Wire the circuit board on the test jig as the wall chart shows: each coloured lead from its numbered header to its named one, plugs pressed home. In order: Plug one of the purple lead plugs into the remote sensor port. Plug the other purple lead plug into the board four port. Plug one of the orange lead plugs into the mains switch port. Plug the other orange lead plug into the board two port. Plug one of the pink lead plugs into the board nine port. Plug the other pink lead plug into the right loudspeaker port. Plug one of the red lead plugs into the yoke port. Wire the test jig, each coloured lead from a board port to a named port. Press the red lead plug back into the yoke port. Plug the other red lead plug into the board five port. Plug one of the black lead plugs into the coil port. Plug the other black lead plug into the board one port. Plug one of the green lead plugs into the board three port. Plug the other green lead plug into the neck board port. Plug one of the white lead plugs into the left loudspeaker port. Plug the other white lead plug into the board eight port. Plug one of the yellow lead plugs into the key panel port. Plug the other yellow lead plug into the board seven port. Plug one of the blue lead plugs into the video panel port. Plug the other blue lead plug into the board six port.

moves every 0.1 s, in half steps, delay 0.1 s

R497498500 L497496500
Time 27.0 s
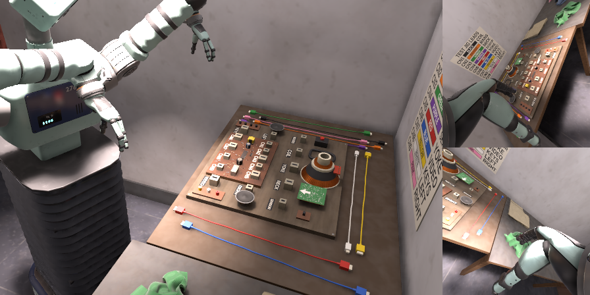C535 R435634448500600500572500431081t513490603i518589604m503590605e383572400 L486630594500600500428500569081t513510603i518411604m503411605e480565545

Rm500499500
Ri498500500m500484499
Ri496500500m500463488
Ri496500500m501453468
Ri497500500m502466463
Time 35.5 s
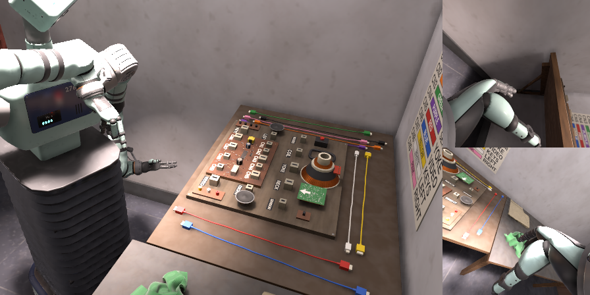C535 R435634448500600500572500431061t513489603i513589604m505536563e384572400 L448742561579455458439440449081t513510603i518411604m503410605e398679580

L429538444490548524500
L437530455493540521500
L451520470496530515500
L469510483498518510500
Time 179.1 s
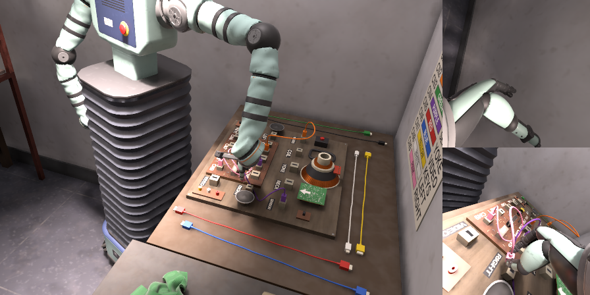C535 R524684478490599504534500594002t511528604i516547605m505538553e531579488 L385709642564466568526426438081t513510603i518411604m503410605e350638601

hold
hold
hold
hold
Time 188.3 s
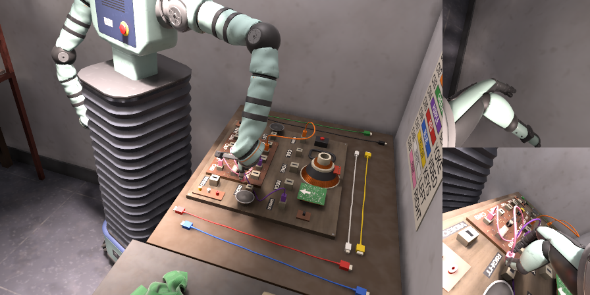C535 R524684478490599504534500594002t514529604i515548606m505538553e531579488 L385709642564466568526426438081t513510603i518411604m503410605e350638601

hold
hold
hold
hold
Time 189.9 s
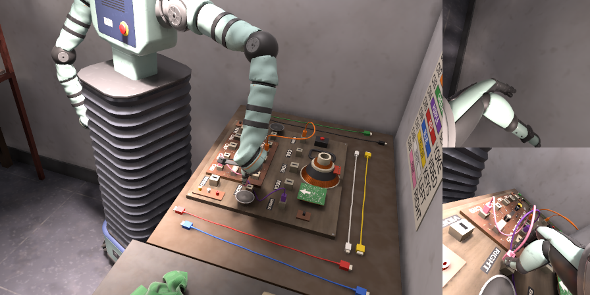C535 R528689476491599506538498593002t516528604i515548606m505538553e530584488 L385709642564466568526426438081t513510603i518411604m503410605e350638601

R508496500t499512496
hold
R501496501
R501490501
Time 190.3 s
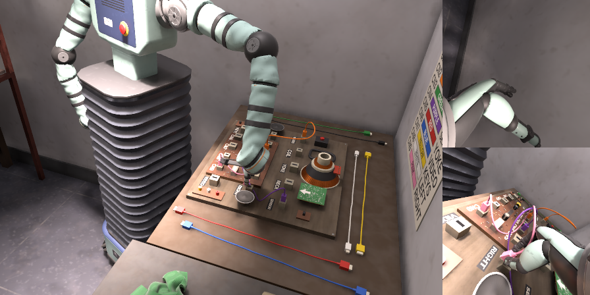C535 R529689476491599506538498593002t515528604i515548606m505538553e530584488 L385709642564466568526426438081t513510603i518411604m503410605e350638601

R501480501
R503474503
R507484502
R510496499
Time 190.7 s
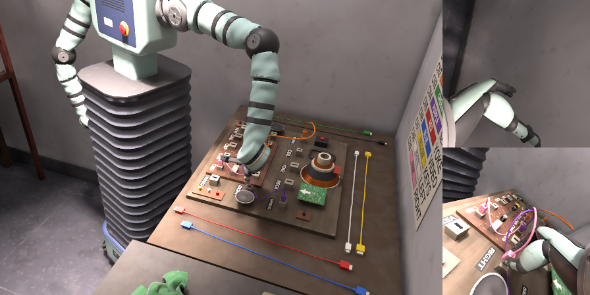C535 R530685476491599506538498592002t515528604i515548606m505538553e530581488 L385709642564466568526426438081t513510603i518411604m503410605e350638601

R507502499
R504502501
R503500503
hold
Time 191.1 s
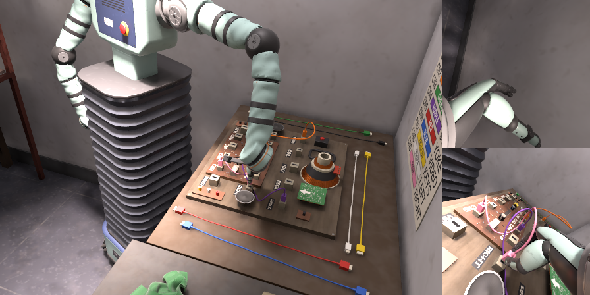C535 R531686475491599506538498593002t514528604i515548606m505538553e530582488 L385709642564466568526426438081t513510603i518411604m503410605e350638601

hold
R499498501499506496500
R500500500497512491500
R500502500499510493500
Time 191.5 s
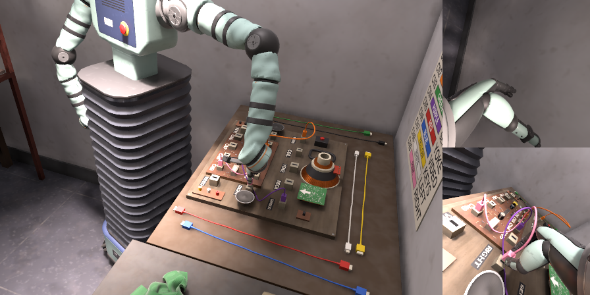C535 R531686475494600506542497591002t514528604i515548606m505538553e530582488 L385709642564466568526426438081t513510603i518411604m503410605e350638601

R500504503e503510506
R500504503
R500506503
R500506503
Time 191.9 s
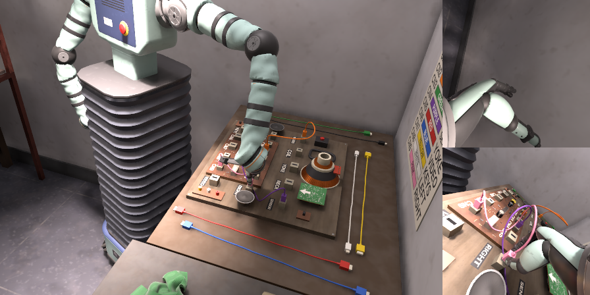C535 R531687475496600506544497590002t514529604i515548606m505538553e530584488 L385709642564466568526426438081t513510603i518411604m503410605e351638602

hold
L501498501
hold
Rt501515495i501483493
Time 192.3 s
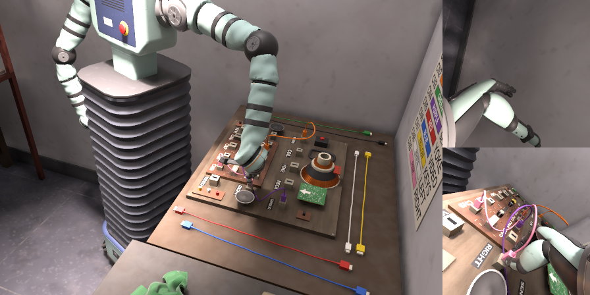C535 R531687475496600506544497590002t514528604i515547606m505538553e530584488 L385709642564466568526426438081t513510603i518411604m503410605e351638601

Rt502523490i503475487
R499504504500502500500t502524489i502474486
R497504503501502496500t503525489
R497506500503502494500
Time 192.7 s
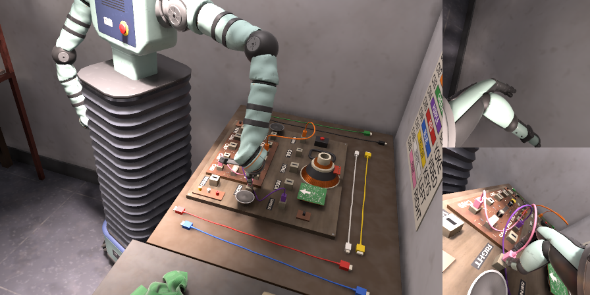C535 R531688475497600506545496589001t512529604i514547605m505538553e530584488 L385709642564466568526426438081t513510603i518411604m503410605e351638601

R500510503499502501500
R503512506496504507500
R504512501504502504500
R501514499511500500500
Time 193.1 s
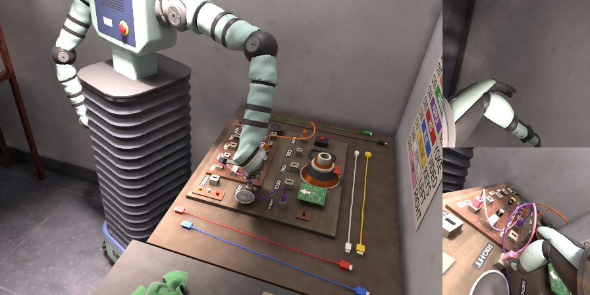C535 R531688475496600507547496588001t513529604i514547605m505538553e530586488 L385709642564466568526426438081t513510603i518411604m503410605e351638601

R497514497513502496500
R496512499509504492500
R499512501499502493500
R500512506490500498500
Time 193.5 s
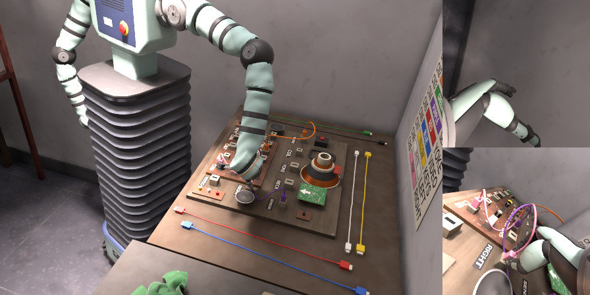C535 R531689475500599512548489587001t513530603i514547605m505538553e528589487 L385709642564466568526426438081t513510603i518411604m503410605e351638601

R504514507489498506500t503524489
R506514506491496508500
R504514501501496507500
R503516500508496503500
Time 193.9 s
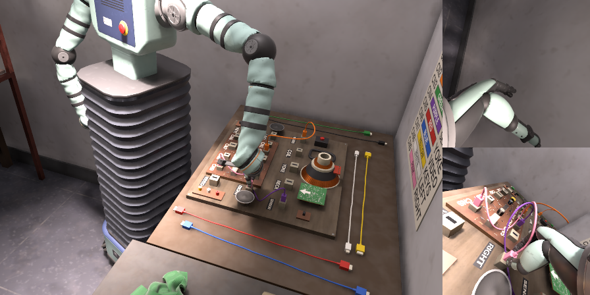C535 R531689475496600508546495588001t512529603i514547605m505538553e529587488 L385709642564466568526426438081t513510603i518411604m503410605e351638602

R501516501506496500500
R501514501500498497500
hold
hold
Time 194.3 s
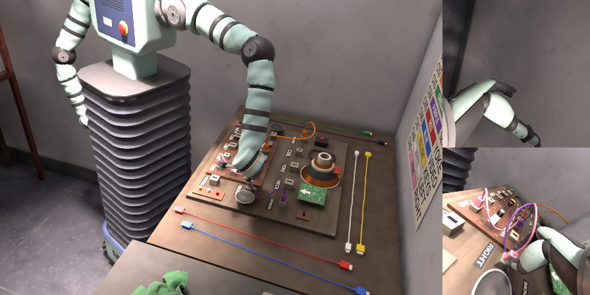C535 R531690475497600509545493589001t512530603i514547605m505538553e529588487 L385709642564466568526426438081t513510603i518411604m503410605e351638601

R500508503t502518493i503480491
R500502503t501506498i501493498
R500500503500500500500t500499500i499500500
R500496500t500499500i499501500
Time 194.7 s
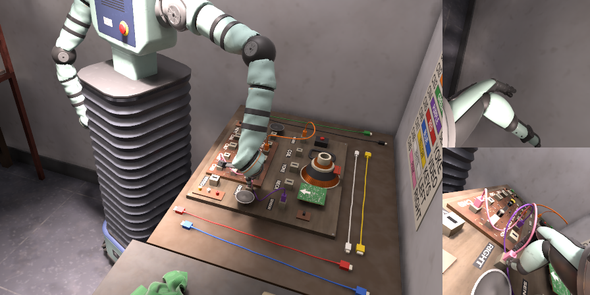C535 R531689475497600509545493589003t513528604i514548606m505538553e529587487 L385709642564466568526426438081t513510603i518411604m503410605e351638601

R503482497t500499500i500502500
R506462489t500498500i500502499
R503436469499498501500t500495500i500506499m500500501
R499414450t500489501i499512499m500501503
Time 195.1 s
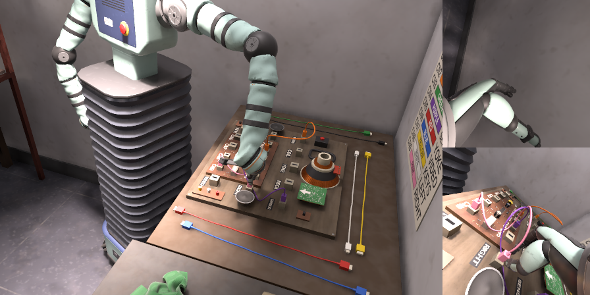C535 R532682471497600509545494589007t512526604i514552605m505538553e529581487 L385709642564466568526426438081t513510603i518411604m503410605e351638601

R491400448t500491501i499510500m500499504
R485392453m500498507
R485386467
R489388483m500500504
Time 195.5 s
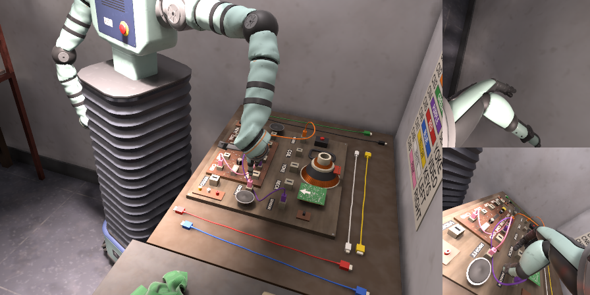C535 R529662461497600508545494589019t512517605i513562605m505537559e528570485 L385709642564466568526426438081t513510603i518411604m503410605e351638602

R494418497m500500502
R499452504m500500502
R500478503
R500492503
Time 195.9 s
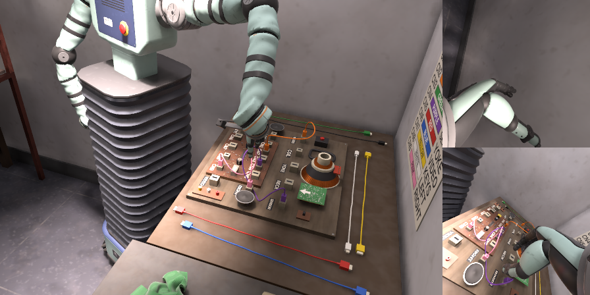C535 R528647460497600508545494589020t512516605i513562605m505536562e527557487 L385709642564466568526426438081t513510603i518411604m503410605e351638602

hold
hold
hold
hold
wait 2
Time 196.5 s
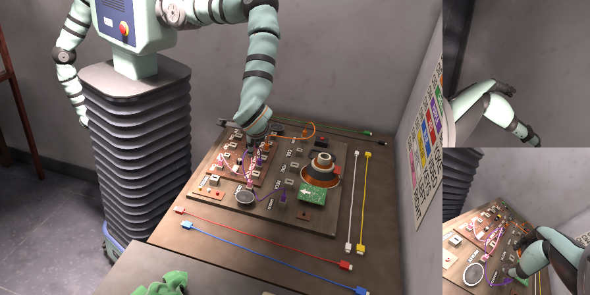C535 R528647460497600509545494589020t512516605i513562605m505536562e527557487 L385709642564466568526426438081t513510603i518411604m503410605e351638602

hold
B498499501
B491494503
B481488507
B472482510
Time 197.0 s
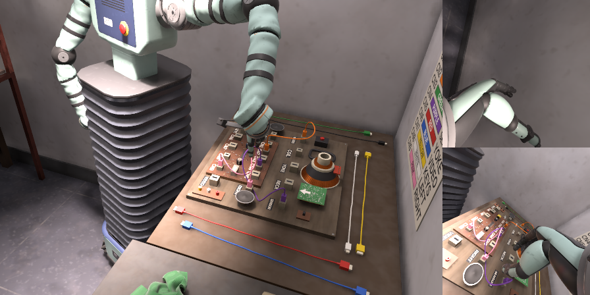C535 R529646459496600508544494590020t512516605i513562605m505536562e527557483 L385710639564466569526425439081t513510603i518411604m503410605e350638596

R497502489 L497496491501500499500 B464476513
B457471515
B452467517
B449465518
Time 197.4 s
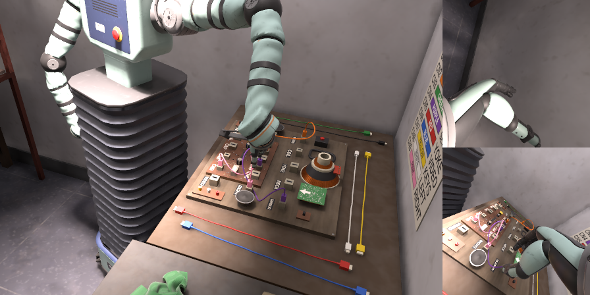C535 R530646442496600509540494591020t512516605i513562605m505536562e527557466 L378709616561465571528426440081t513510603i518411604m503410605e346638570

B447464519
B448465519
B450467518
B454469516
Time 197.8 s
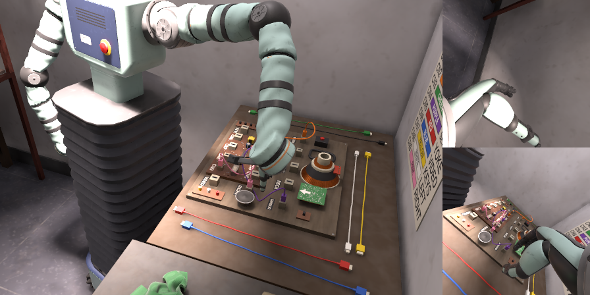C535 R534647419496600509535493593020t512516605i513562605m505536562e529557445 L372709585557465575532426441081t513510603i518411604m503410605e342638538

B460473514
B468478512
B476484509
B486491505
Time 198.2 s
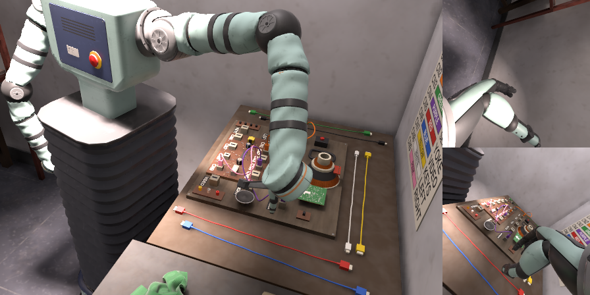C535 R536647405495600509531493595020t512516605i513562605m505536562e531556433 L369709565554465577534426442081t513510603i518411604m503410605e341638521

hold
hold
hold
hold
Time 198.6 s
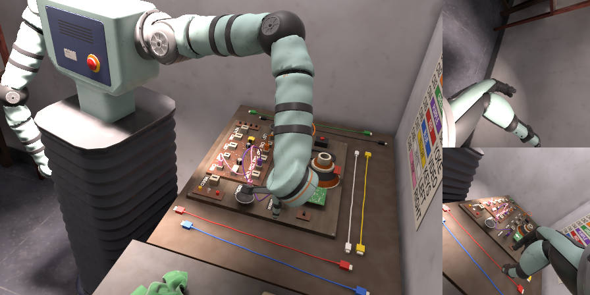C535 R537646403495600508530494595020t512516605i513562605m505536562e531556430 L368709561553465577535425443081t513510603i518411604m503410605e340638516

hold
hold
hold
hold
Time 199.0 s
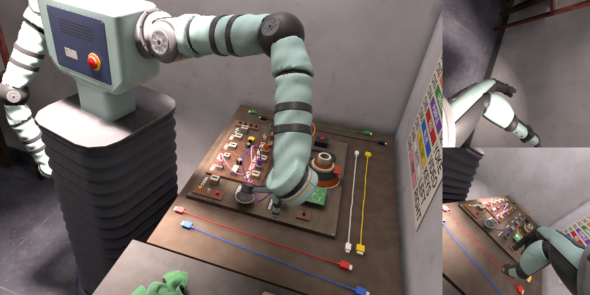C535 R537647402495600508530493595020t512516605i513562605m505536562e531557430 L368709560553465577535426443081t513510603i518411604m503410605e340638516

hold
hold
R500496503
L500504500
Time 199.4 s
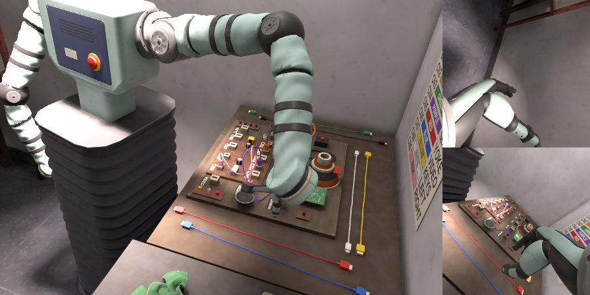C535 R537646403495600508530494595020t512516605i513562605m505536562e531557430 L368709561553465577535426443081t513510603i518411604m503410605e340638516

Re500506503 L500512500e500514500
Re498510507 L499520501e496522499
R499494504e500514511 L499528501e496530499
Re500514511 L499532501e499532499
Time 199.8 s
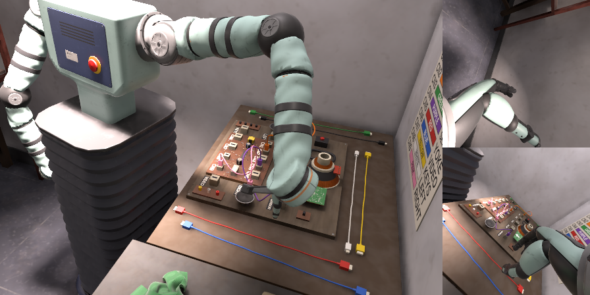C535 R537647403495600508531494595020t512516605i513562605m505536562e531558431 L368713560553465577535426443081t513510603i518411604m503410605e341643516

Re500518511 L500534503e500536500
R500496503e501520513 L500534503e501536501
Re501522513 L500534503e501534501
Re503520511 L501530501e501532501
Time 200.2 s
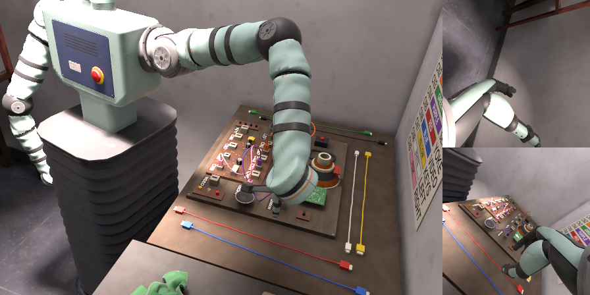C535 R537646403495600508531494595020t512516605i513562605m505536562e531562434 L368721561553465577535426443081t513510603i518411604m503410605e341651517

R499498504e503518509 L501524501e501526501
Re501514507 L499518501e503520503
R500498503 L500512503e503514503
L500504503
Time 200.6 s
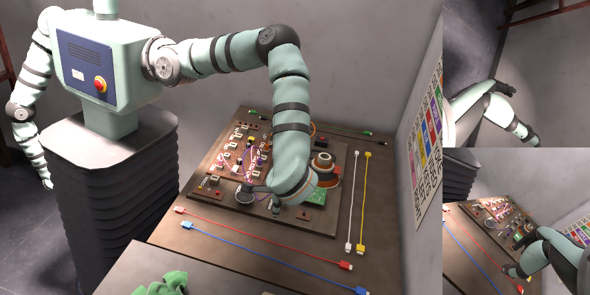C535 R537646403495600508531494595020t512516605i513562605m505536562e532565436 L368727560553465577535426443081t513510603i518411604m503410605e341655517

hold
hold
hold
R501496504
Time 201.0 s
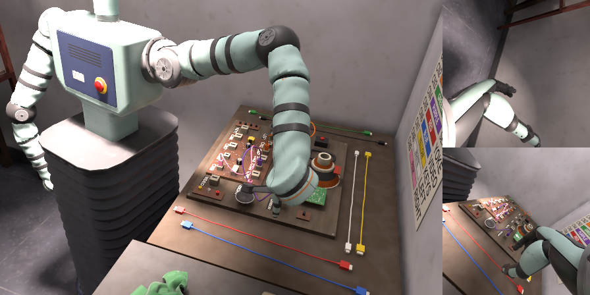C535 R537647403495600508531494595020t512516605i513562605m505536562e532565436 L368727561553465577535426443081t513510603i518411604m503410605e341655517

R507484504497500494500
R518474507494502489500
R545474512489504474500
R572480514485504462500
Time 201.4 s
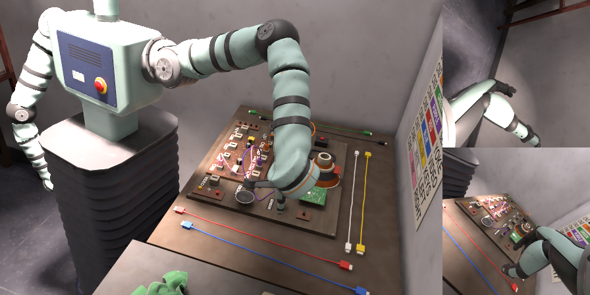C535 R543643403506600504531495595020t512516605i513562605m505536562e531560438 L368727561553465577535426443081t513510603i518411604m503410605e341655517

R586496517481506454500
R592514517481506452500
R592530517481506452500
R589544517481506454500
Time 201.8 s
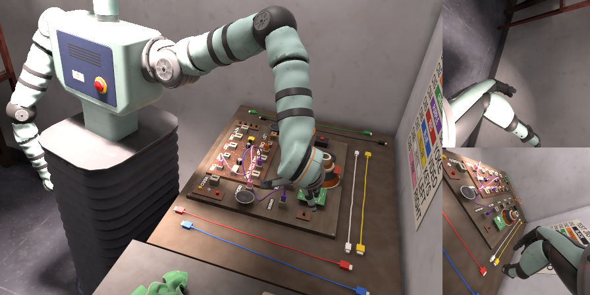C535 R564646406540591489533496594020t512517605i513562605m505536562e530557440 L368727561553465577535426443081t513510603i518411604m503410605e341655517

R582562515481506457500
R573576515481506460500
R562588512482506464500
R551598512485506470500
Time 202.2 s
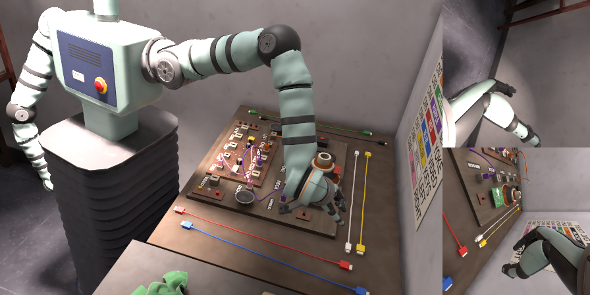C535 R582662408563574477536499593020t512517605i513562605m505536562e534570436 L368727561553465577535426443081t513510603i518411604m503410605e342655517

R538606510488504476500
R524606507490504481500
R511590506493502487500
R503568506
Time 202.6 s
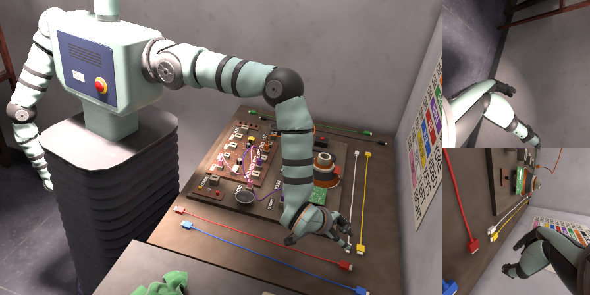C535 R588684408572563471538499593020t512517605i513562605m505536562e537592433 L368727561553465577535426443081t513510603i518411604m503410605e341655517

R499540504497502497500
R499518504
R499506504
hold
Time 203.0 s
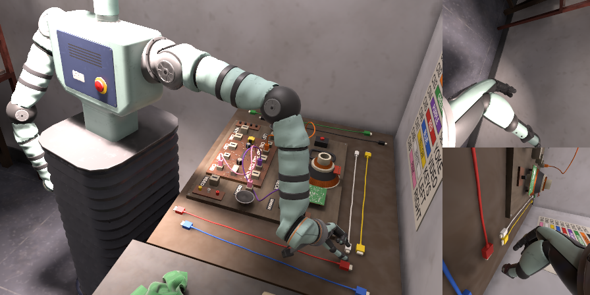C535 R588690409573561470538500592020t512517605i513562605m505536562e537598433 L368727561553465577535426443081t513510603i518411604m503410605e341655517

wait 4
R500496500
hold
hold
hold
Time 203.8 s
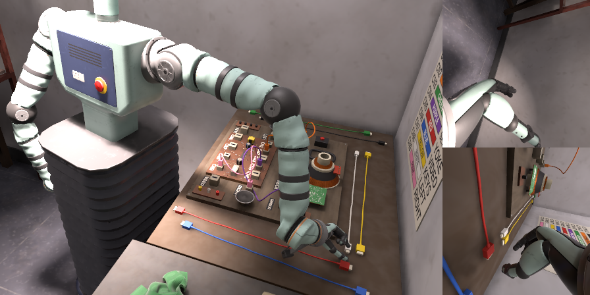C535 R589690408573561470538500592020t512517605i513562605m505536562e537598433 L368727561553465577535426443081t513510603i518411604m503410605e342655517

R500524500
R501550496
R500552497
R497540500499502501500
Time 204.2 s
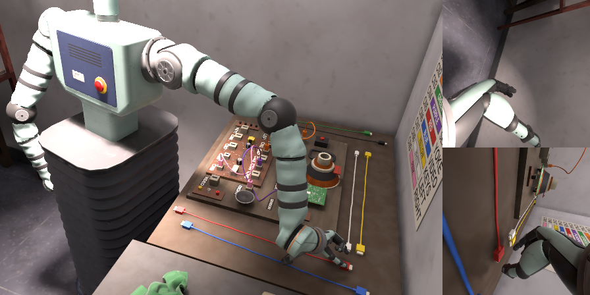C535 R589699407573562470538500592020t512517605i513562605m505536562e535607432 L368727561553465577535426443081t513510603i518411604m503410605e342655517

R497526503
R499512504
hold
R500502503500500500500
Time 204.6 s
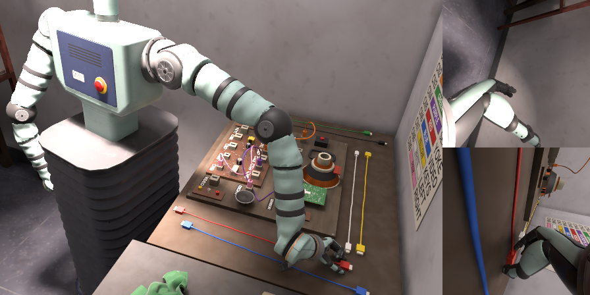C535 R589703408572562469539500592020t511516605i512562605m505536562e534611433 L368727561553465577535426443081t513510603i518411604m503410605e342655517

Rt502500500
hold
Rt502504500i501497500
Rt502505500i501495500
hold
Rt502505500i501495500
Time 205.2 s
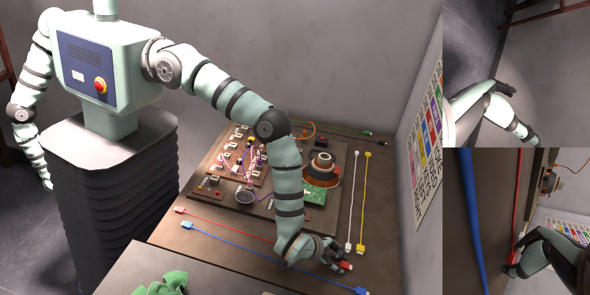C535 R589703408573562469539500592018t511518605i512561605m505536562e534612433 L368727561553465577535426443081t513510603i518411604m503410605e342655517

Rt502505500i501494500
Rt502505500i501494500
Rt502505500i501493500
Rt502505500i501492500
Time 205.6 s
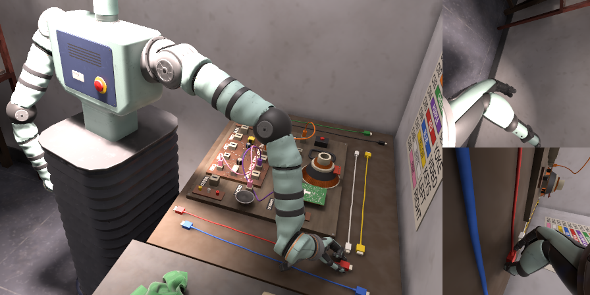C535 R589703408573561469539500592013t511522605i512559606m505536562e534612433 L368727561553465577535426443081t513510603i518411604m503410605e342656517

Rt501506500i501491499
Rt501506500i501489499
R500502500t501502499i501492498
Rt502507498i502488497m500500499
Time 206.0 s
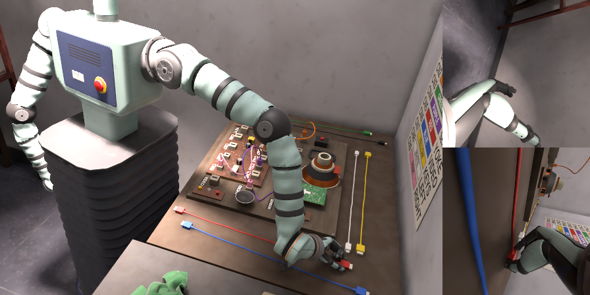C535 R589702408573561470539500592009t511525605i512557607m505536562e534612433 L368727561553465577535426443081t513510603i518411604m503410605e342656517

Rt503512496i503483495m500500497
Rt502515495i503481494
R500500500m500500497
R500492500i503481494m500500497
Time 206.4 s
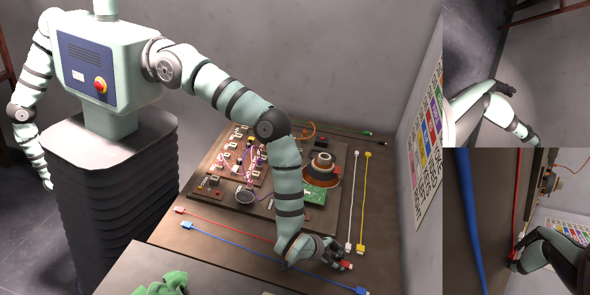C535 R589702408573561470539499592007t512527604i512556606m505537560e534612433 L368727561553465577535426443081t513510603i518411604m503410605e342656517

R500480500
R500458500t502512496i503484495m500500497e513462504
R500434503500496503500t502509498i502489497
R504414501503488509500t501508498m500500497
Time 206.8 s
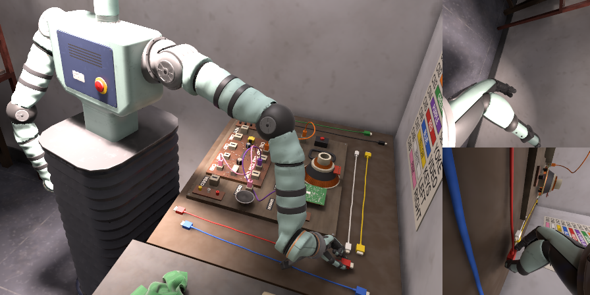C535 R589697407572562470539500592008t512525604i513554606m506537556e536603433 L368727560553465577535426443081t513510603i518411604m503410605e341656517

R511400500505478514500t501511498
R517398503507466521500t501513496i501487496
R518406510507456530500t502514496i502486496m500501498
R517420523505450537500t501515495i502485495
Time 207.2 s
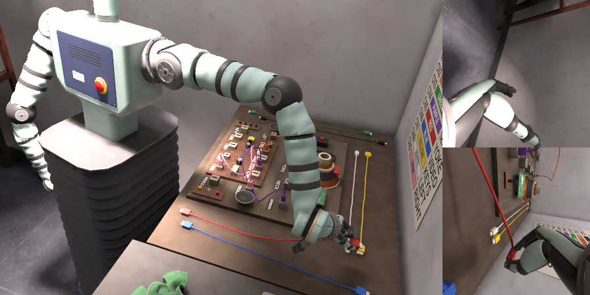C535 R591676408568572486520500598008t512525605i512554606m506537554e537588433 L368727561553465577535426443081t513510603i518411604m503410605e341656517

R512434538502446540500t502516495i503483494
R505448557497446540500
R498460572494448537500
R492462581491452534500
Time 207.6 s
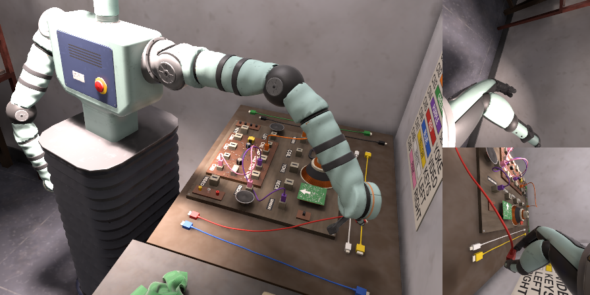C535 R593665418546589509480500598008t512525605i513554606m506538553e538584436 L368727560553465577535426443081t513510603i518411604m503410605e341656517

R486456586490456532500
R483448589488460528500
R480444589488464525500
R478448592488464522500
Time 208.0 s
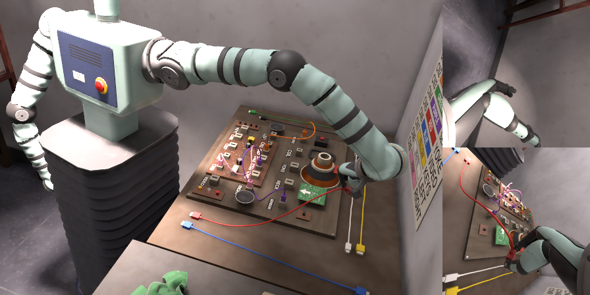C535 R590657435524596512454500589008t513525605i513554606m506538553e538577438 L368727561553465577535426443081t513510603i518411604m503410605e341656517

R475458597487466521500
R473470601483466520500
R473482604484466518500
R472492606486468517500
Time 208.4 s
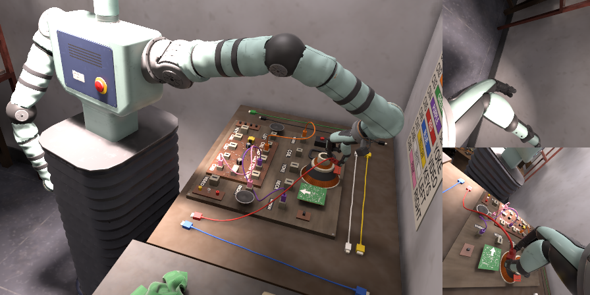C535 R583648458505600504430501571008t513525605i513554606m506538553e537570440 L368727561553465577535426443081t513510603i518411604m503410605e341656517

R469496606484470515500t501513496i502486496
R467498607483470514500t500509498i501490498
R467506604483472511500t500508498i501491498m500500501
R469530594484476510500t500509498e535544547
